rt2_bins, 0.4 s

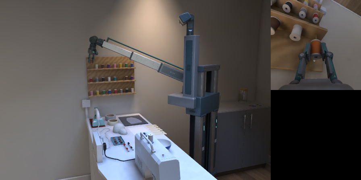R 844 597 1378, 36 -2 -93, 5 100 -1, 26. Base. Camera -1066 1816 1457, 71 -69 -17, -70 -72 -2

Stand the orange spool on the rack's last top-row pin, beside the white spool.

0 133 128 127 128 128 128 211 128 128 128
